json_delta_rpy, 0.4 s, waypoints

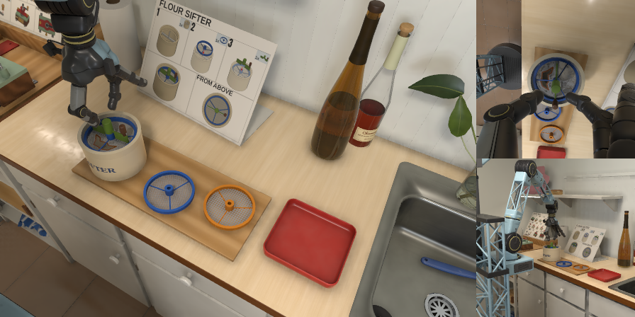R 577 189 198, -1 -1 -100, 100 6 -1, 40, tips 0 -35 175, 30 120 161, 0 29 177, -30 120 161. Camera 157 -358 770, 59 27 -76, 46 -89 4

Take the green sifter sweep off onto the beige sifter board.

{"arm": {"position": {"x": 0.3, "y": 1.2, "z": -9.3}, "rotation": {"roll": 0.2, "pitch": -0.1, "yaw": 0.1}, "grip": 0.24, "thumb": {"thumb_x": 0.0, "thumb_y": 3.6, "thumb_z": 0.0}, "index": {"index_x": 0.0, "index_y": 5.5, "index_z": -4.3}, "middle": {"middle_x": 0.0, "middle_y": -1.8, "middle_z": 0.2}, "ring": {"ring_x": 0.0, "ring_y": 5.5, "ring_z": -4.3}}}
